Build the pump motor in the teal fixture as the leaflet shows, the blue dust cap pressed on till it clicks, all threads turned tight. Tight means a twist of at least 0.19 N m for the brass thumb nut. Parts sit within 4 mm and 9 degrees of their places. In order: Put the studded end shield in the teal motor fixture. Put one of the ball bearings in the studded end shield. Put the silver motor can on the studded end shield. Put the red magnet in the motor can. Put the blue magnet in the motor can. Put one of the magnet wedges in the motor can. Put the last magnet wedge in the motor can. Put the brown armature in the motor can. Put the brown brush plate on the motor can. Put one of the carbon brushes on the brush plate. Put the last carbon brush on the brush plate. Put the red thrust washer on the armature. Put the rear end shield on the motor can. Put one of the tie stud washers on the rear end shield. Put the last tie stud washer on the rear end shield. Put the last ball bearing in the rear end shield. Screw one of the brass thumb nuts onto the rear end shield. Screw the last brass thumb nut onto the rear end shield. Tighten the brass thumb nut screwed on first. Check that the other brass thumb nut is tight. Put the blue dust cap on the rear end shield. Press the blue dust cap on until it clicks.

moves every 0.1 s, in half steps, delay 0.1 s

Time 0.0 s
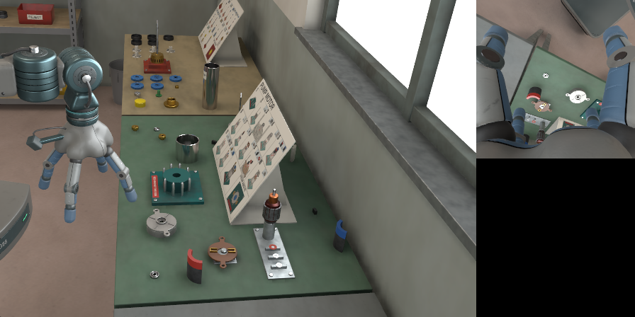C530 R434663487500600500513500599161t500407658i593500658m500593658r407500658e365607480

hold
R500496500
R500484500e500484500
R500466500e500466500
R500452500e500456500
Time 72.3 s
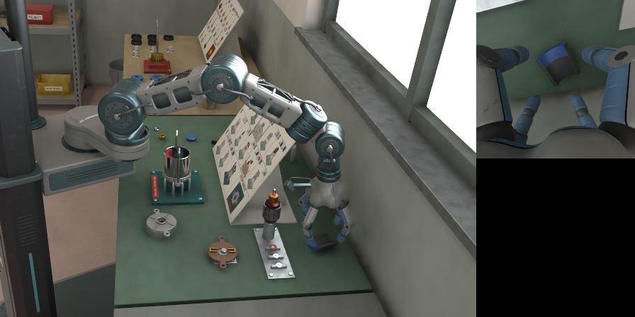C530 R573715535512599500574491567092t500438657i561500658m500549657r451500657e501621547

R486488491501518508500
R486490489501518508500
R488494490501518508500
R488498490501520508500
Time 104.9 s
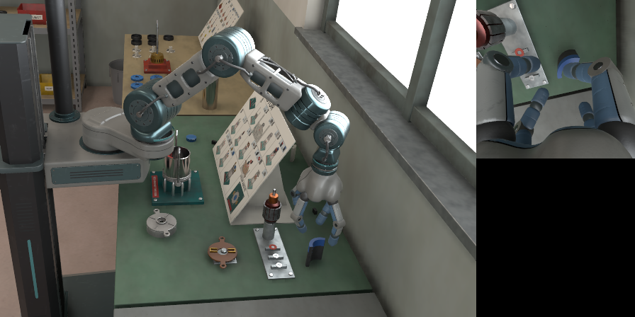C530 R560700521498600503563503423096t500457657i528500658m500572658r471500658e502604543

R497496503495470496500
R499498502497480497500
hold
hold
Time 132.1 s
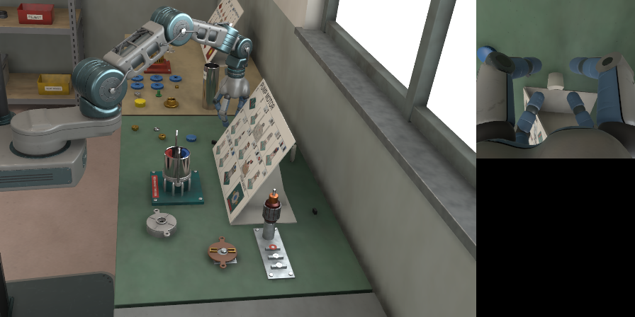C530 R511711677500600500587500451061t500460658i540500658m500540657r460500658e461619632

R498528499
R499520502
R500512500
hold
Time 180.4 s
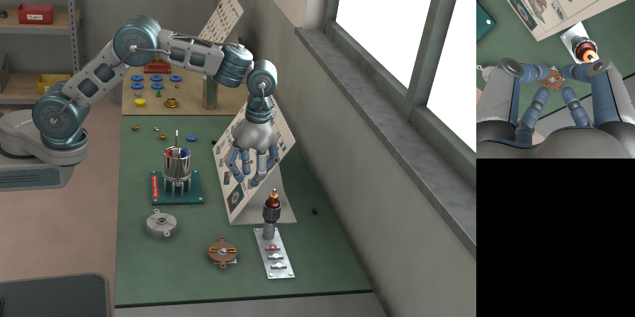C530 R524682541500600500536501407034t500473657i527500657m500526658r473500658e453604546

R555478509498464499500
R534490512498474499500
R520504511501482498500
R514514509501488498500
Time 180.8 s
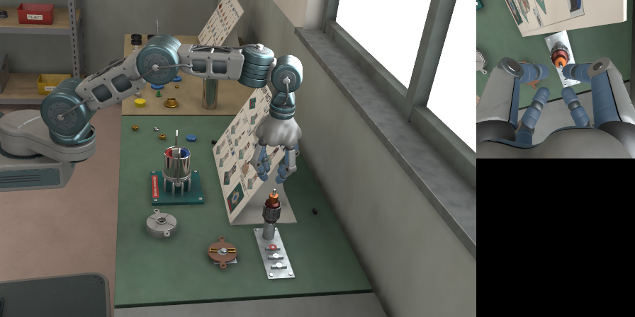C530 R536678541499600500559500419034t500473657i527500657m500526658r473500658e464614548

R507524504
R503532505498498499500
R502522501
hold
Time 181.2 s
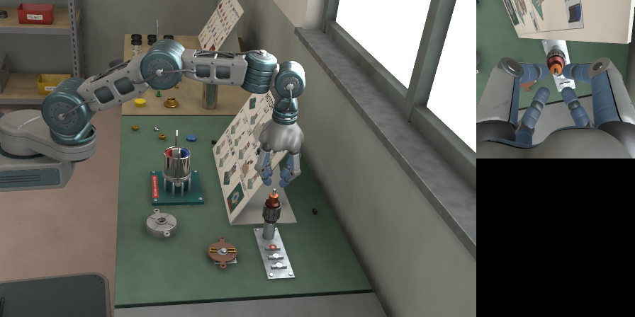C530 R538683542500600500563500423034t500473657i527500657m500526658r473500658e466616549

hold
hold
R500522500
R500544497
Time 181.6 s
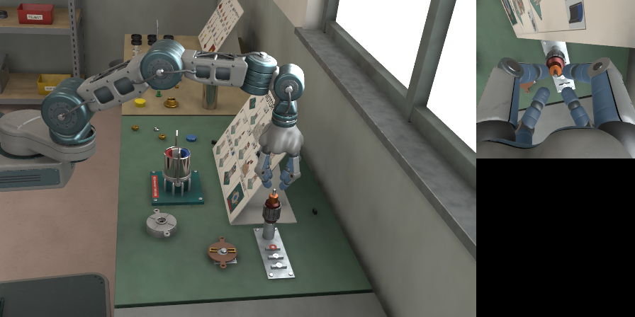C530 R538684542500600500563500423034t500473657i527500657m500526658r473500658e466616549

R500550497e504520488
R501544498e505520491
R500534500e505512497
R499526502e503506497
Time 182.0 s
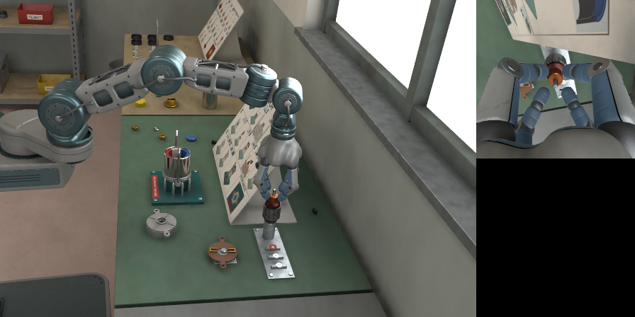C530 R538693542500600500563500423034t500473657i527500657m500526658r473500658e466619547

R500512500e501502498
R500502497500500500500
hold
hold
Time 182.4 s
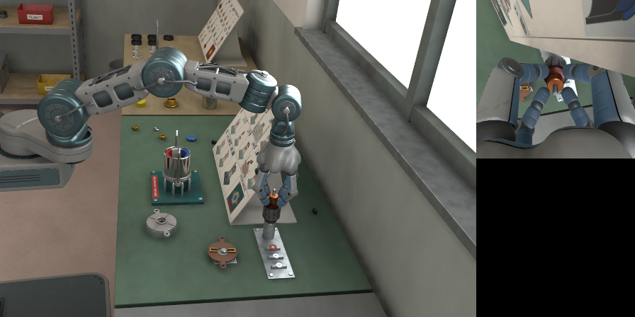C530 R538697542500600500563500423034t500473657i527500657m500526658r473500658e467620547

hold
R500500500
Rt500505500i495500500m500494500r506500500
hold
Rt500505500i495500500
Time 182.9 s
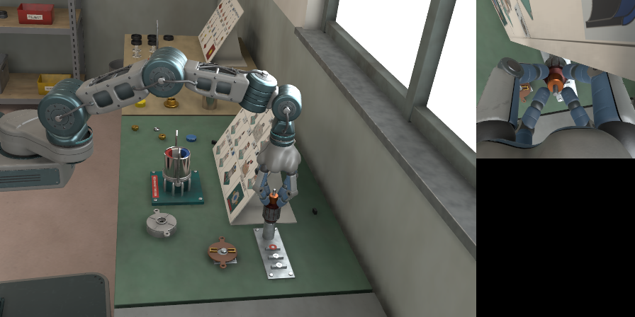C530 R538697542500600500563500423032t500474657i526500657m500525658r474500658e467620547

Rt500505500i495500500m500494500r506500500
Rt500505500i495500500m500494500r506500500
Rt500505500i495500500m500499500r501500500
Rt500506497i491500496m500490495r510500495
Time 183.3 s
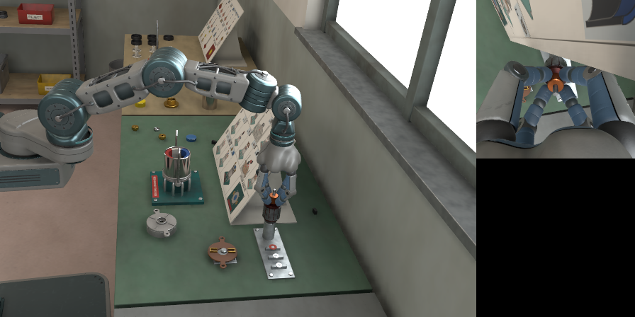C530 R538697542500600500563500423021t500480658i520500658m500520659r480500658e467620547

Rt500518489i473500483m500470481r529500481
Rt500524484i465500475m500461473r538500473
Rm500463474r537500475
Rt500522487
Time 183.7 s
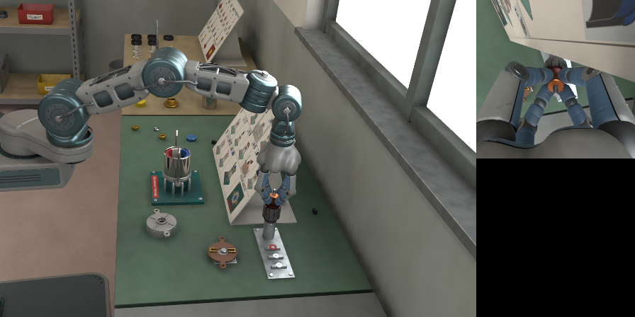C530 R538697542500600500563500423017t500482656i518500657m500518658r482500657e467620547

Ri467500477
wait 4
R500496500
hold
hold
R500482500t500523486i465500475m500462473r537500474
R500462500t500525484i463500472m500460470r540500471
R499436502t500528482i459500467m500456465r543500466
R499418502t500530479i456500462m500453460r546500461
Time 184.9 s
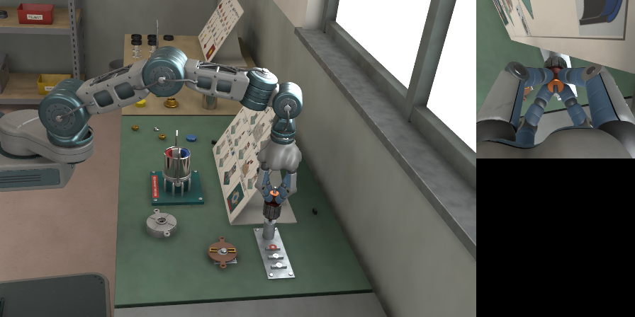C530 R538694542500600500563500423017t500482656i518500657m500518657r482500657e466619547

R497426500
R497446497
R494468495502502501500
R488478490500506500500
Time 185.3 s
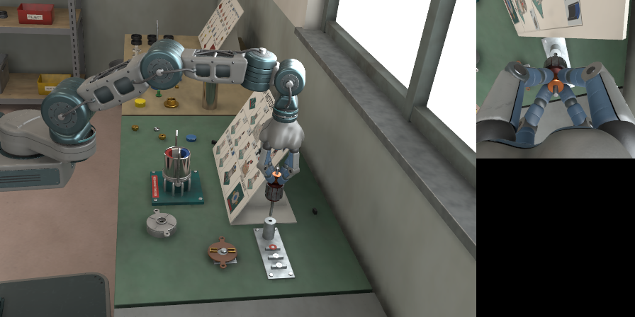C530 R538680542500600500563500423017t500483656i517500657m500518657r482500657e466616549

R468490479500514500500
R451498475500518500500
R433500484500518500500
R421498508500512500500
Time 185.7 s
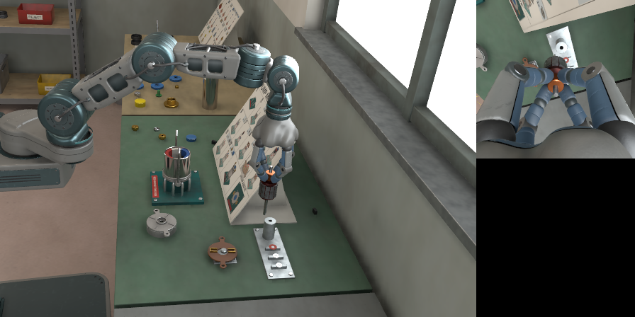C530 R532678538500600500556500417017t500483656i517500657m500518657r482500657e460610545

R417486538500500500500
R420472561502492501500
R427464574502486501500
R430460580500482503500e436464518
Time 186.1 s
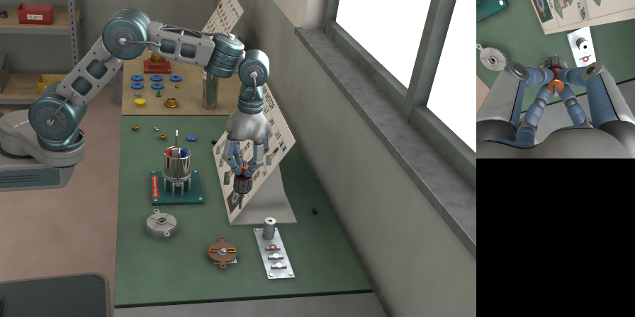C530 R515676544501600500554500416017t500483656i517500657m500518657r482500657e444597545

R432458581500482503500
R433458579502482501500
R433460579502482501500
R433458579500482500500
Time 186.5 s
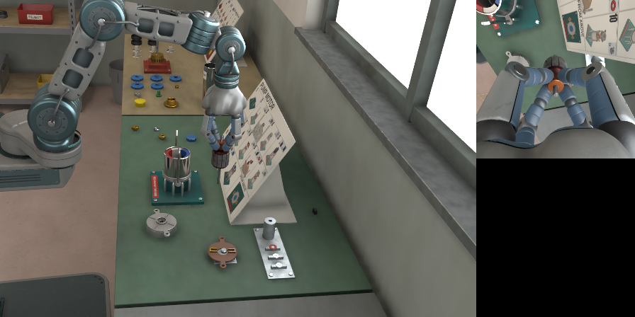C530 R500669561500600500565500424017t500483656i517500657m500518657r482500657e430589549

R433456579499484502500
R431456578500484503500
R431458578500482503500
R434460575502484501500
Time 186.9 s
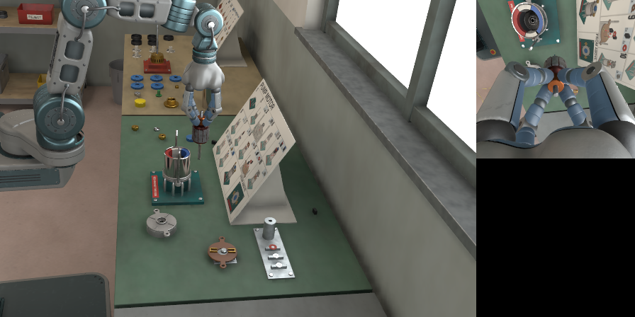C530 R486660578500600499574499432017t500483656i517500657m500518657r482500657e419585552

R440476570502486501500
R450498558502488501500i456501462m499453459r546501461
R468524536500492503500
R486540517
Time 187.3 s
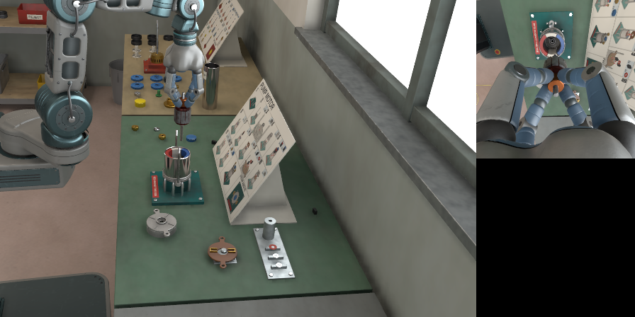C530 R473656592501600500580500440016t500483656i517500657m500518657r482500657e412583553

R496530505500498500500
hold
hold
hold
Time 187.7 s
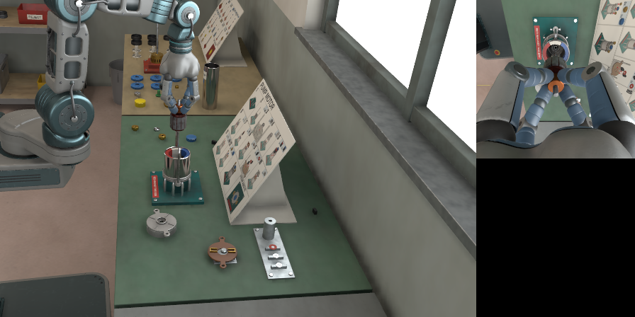C530 R471663594500600500582500442016t500483656i517500657m500518657r482500657e412583554

hold
hold
R501524498
R503550497
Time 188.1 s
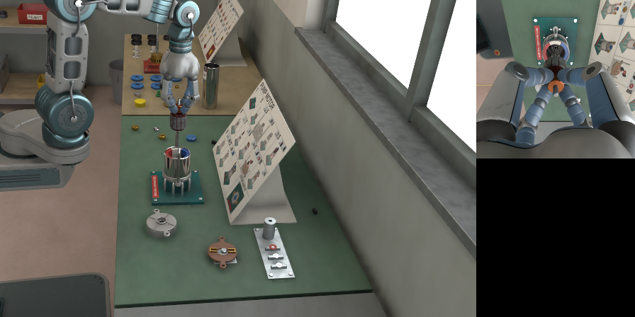C530 R471662594500600500582500442016t500483656i517500657m500518657r482500657e412583554

R503566497
R500566500t500529480i456501462m499453459r546501461
R499556502i456501462m499453459r546501461
R500542500i456501462m499453459r546501461
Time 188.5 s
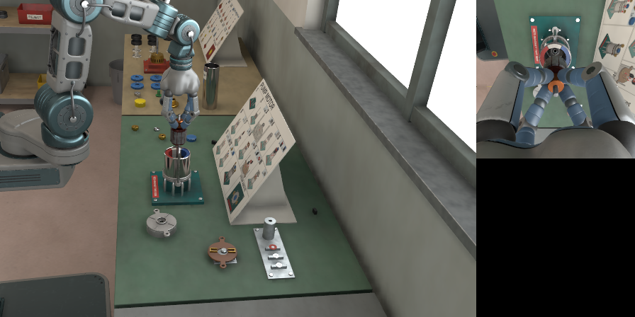C530 R471676594500600500581500442017t500483656i517500657m500518657r482500657e416584556

R498528499i456501462m499453459r546501461
R498520499i456501462m499453459r546501461e508508499
R500508500i456501462m499453459r546501461
Ri456501462m499453459r546501461
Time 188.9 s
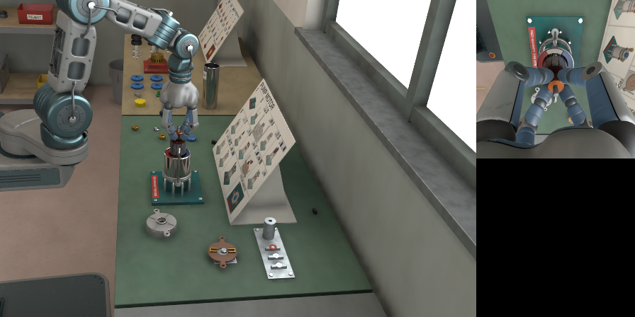C530 R471684594500600500582500442017t500483656i517500657m500518657r482500657e419585557

Ri456501462m498453459r546501461
Ri456501462m498453459r546501461
R498500499i456501462m498453459r546501461
R499514502i456501462m498453459r546501461
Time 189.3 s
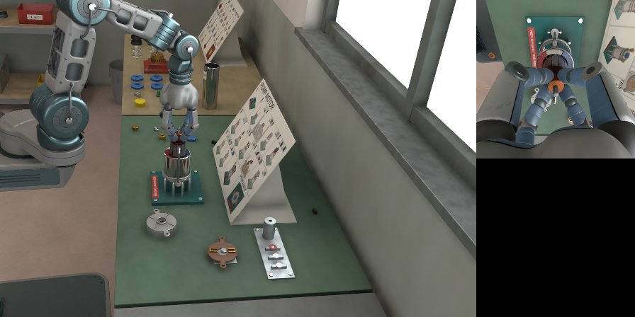C530 R471684594500600500582500442017t500483656i517500657m500518657r482500657e419586557

R499528502i456501462m498453459r546501461
R499538502i456501462m498453459r546501461
R497538500i456501462m498453459r546501461
R499530502i456501462m498453459r546501461
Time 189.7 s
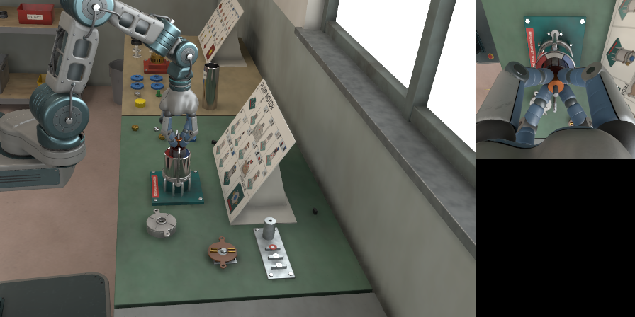C530 R471690594500600500581500442017t500483656i517500657m500518657r482500657e421587559

R499522502t499529481i456501462m498453459r546501461
R497512500i456501462m498453459r546501461
Ri456502462m498453459r546502461
Ri456502462m498453459r546502461
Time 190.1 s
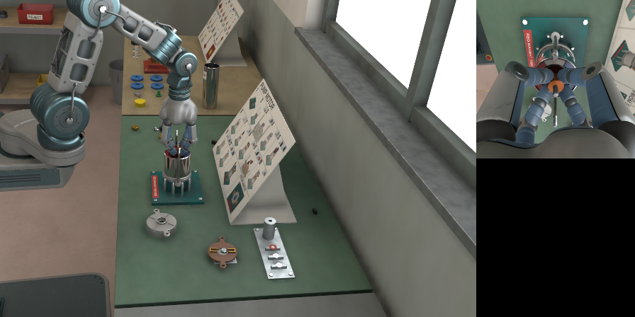C530 R471696594500600500581500442017t500483656i517500657m500518657r482500657e423588561

R500498500i456502462m498453459r546502461
R500500500t500523486i464501473m498461471r538501473
Rt500508496i486501493m499485493r514501493
Rt500499500i501500500m500501500r499500500
Rt500497500i503500500m500503500r497500500
Rt500495500i505500500m500505500r495500500
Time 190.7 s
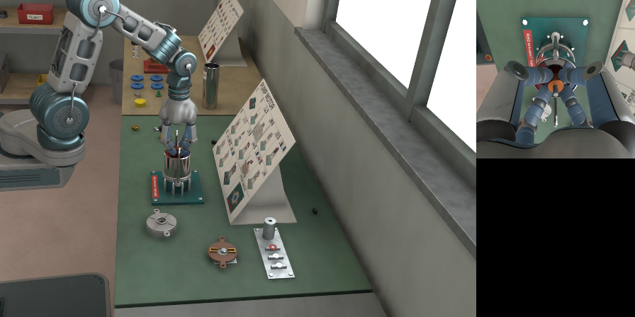C530 R471696594500600500582500442019t500481657i519500657m500519658r481500658e423588561

Rt500493500i507500499m500507499r493500499
Ri506500500r494500500
Rt500497501r497500500
Rm500501500
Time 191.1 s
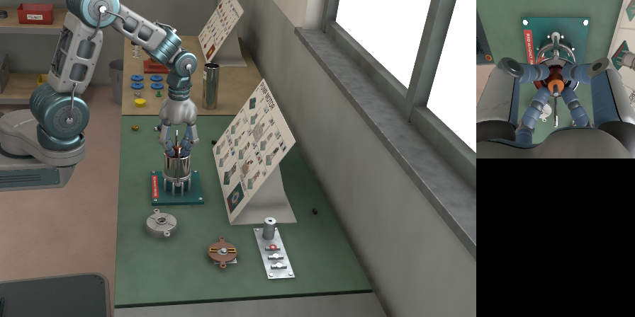C530 R471696594500600500582500442034t500474657i526500657m500526657r474500657e423588561

hold
R500498500
R500492500
R500484500
R500476500
R500472500
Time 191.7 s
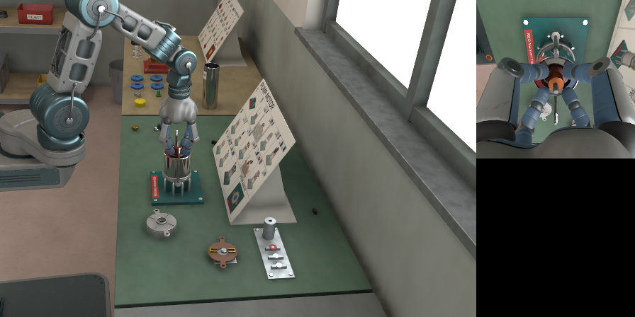C530 R471694594500600500581500442034t500474658i527500657m500527657r474500657e423587560

R500482500
R500494500
hold
hold
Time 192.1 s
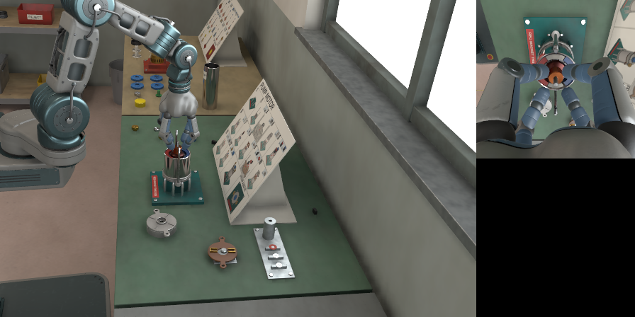C530 R471690594500600500581500442034t500474658i527500657m500527657r474500657e421586559

R501480496t500488500i512500500m500512500r488500500
R502462491t500476500i524500500m500524500r476500500
R504456480500496500500t500476500i524500500m500524500r476500500
R506460464500494500500r483500500
